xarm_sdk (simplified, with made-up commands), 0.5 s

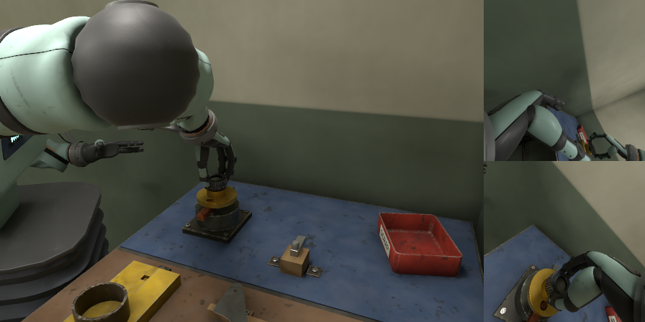R 421 -31 101, -1 -1 -100, 71 70 -1, 35, tips 13 16 104, 20 64 105, 5 63 105. L 220 210 104, 55 -78 31, -83 -49 24, 81, tips 13 10 103, 18 -89 104, 3 -90 105. Camera 361 -676 394, 16 92 -37, 98 -18 -3
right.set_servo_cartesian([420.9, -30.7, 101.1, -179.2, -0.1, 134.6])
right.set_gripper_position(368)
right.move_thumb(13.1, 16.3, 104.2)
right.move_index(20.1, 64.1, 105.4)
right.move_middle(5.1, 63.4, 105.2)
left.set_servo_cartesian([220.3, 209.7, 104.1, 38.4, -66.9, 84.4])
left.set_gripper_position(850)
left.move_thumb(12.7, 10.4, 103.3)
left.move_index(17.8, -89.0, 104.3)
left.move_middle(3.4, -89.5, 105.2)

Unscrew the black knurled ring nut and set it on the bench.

right.set_servo_cartesian([422.3, -30.5, 100.8, -179.5, -0.1, 192.4])
right.set_gripper_position(203)
right.move_thumb(12.6, 34.5, 100.3)
right.move_index(18.7, 52.7, 103.6)
right.move_middle(5.0, 53.0, 102.2)
left.set_servo_cartesian([220.2, 210.4, 104.0, 38.4, -66.8, 84.6])
left.move_thumb(12.7, 10.2, 103.3)
left.move_middle(3.4, -89.4, 105.3)
